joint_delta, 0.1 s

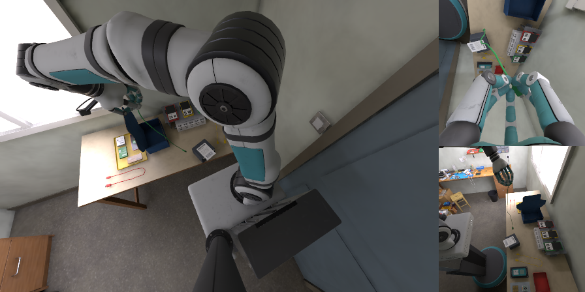R joints -45 10 96 -31 76 99, 499 270 1412, 35 -35 -87, 61 -61 50, 16, tips 0 -14 145, 11 -4 143, 13 12 145, -12 12 145, -12 -4 143. Torso joints 897. Base. Camera -1 163 1824, 42 -21 -89, -44 -90 0

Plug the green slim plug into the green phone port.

R501498502500499499485t500500499i500500500m495499498r505499498l499500500
